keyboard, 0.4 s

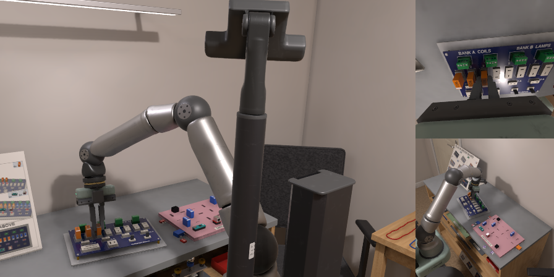R -312 571 1077, 12 96 -25, 90 0 45, 12. Base. Camera 625, 1 25 97, 100 -4 0

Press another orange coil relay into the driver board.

> d1 z15
